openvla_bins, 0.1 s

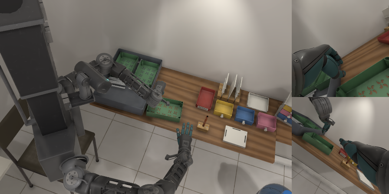R 206 253 1590, 7 19 98, 23 -96 17, 30, tips 56 104 74, 27 144 97, 4 153 102, -18 145 97. L 103 -41 1804, 7 21 98, -27 94 -18, 26, tips 15 -27 125, 21 -67 125, 4 -67 125, -12 -68 122. Base. Camera 1500, 6 -61 -79

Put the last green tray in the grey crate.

128 128 128 128 128 128 78 128 128 128 128 128 128 128 128 128 128 128 128 134 136 134 128 128 128 67 128 128 128 128 128 128 128 128 128 128 128 128 128 128 128
